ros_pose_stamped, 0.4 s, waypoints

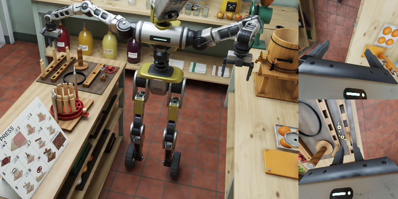R -71 -765 177, 0 0 -100, -5 -100 0, 28. L 366 424 427, 0 0 -100, 0 100 0, 110. Base. Camera 1789 266 1273, -79 -14 -60, -22 97 5
right_pose: {position: {x: -0.0710, y: -0.7648, z: 0.1765}, orientation: {x: -1.000, y: 0.024, z: 0.001, w: 0.000}}
right_gripper: {position: 0.0281}
left_pose: {position: {x: 0.3664, y: 0.4236, z: 0.4266}, orientation: {x: 0.000, y: -1.000, z: 0.000, w: 0.000}}
left_gripper: {position: 0.1100}
base: {forward: 0.0000, left: 0.0000, turn_left: 0.000}

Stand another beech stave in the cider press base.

right_pose: {position: {x: -0.0682, y: -0.7649, z: 0.1104}, orientation: {x: -1.000, y: 0.024, z: 0.001, w: 0.000}}
base: {forward: 0.0001, left: 0.0000, turn_left: 0.000}
